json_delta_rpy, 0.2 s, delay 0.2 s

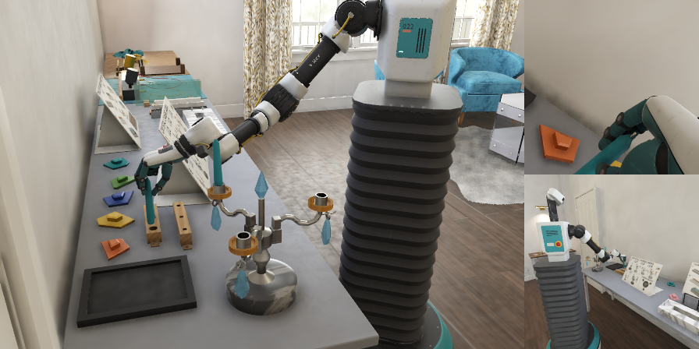R 478 -651 155, 19 -29 -94, 51 -79 34, 10, tips 15 34 124, 23 60 126, 6 58 125, -10 41 57, -22 40 52. Base. Camera 1474 -28 697, -88 -26 -40, -29 96 0

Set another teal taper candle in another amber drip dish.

{"arm": {"position": {"x": 19.2, "y": 30.1, "z": 20.5}, "rotation": {"roll": -2.1, "pitch": 0.1, "yaw": 5.3}, "grip": 0.00}}
